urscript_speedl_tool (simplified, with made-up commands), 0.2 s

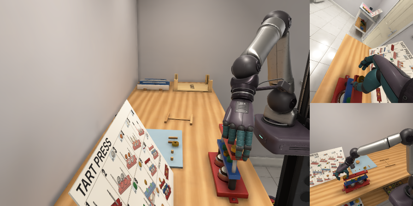R 239 330 565, 0 100 -1, -35 -1 -94, 47, tips 17 15 125, 24 77 125, 7 77 125, -10 40 66, -21 39 60. Base. Camera 488, 0 32 95, 100 0 0

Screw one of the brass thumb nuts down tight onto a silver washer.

speedl(in_tool([-0.015, -0.016, -0.002, 0.00, 0.00, 0.00]), a=5)
rq_move(133)
set_thumb([0.000, 0.000, 0.000])
set_index([0.000, 0.000, 0.000])
set_middle([0.000, 0.000, 0.000])
set_ring([0.000, 0.000, 0.000])
set_little([0.000, 0.000, 0.000])
set_base([0.000, 0.000, 0.00])
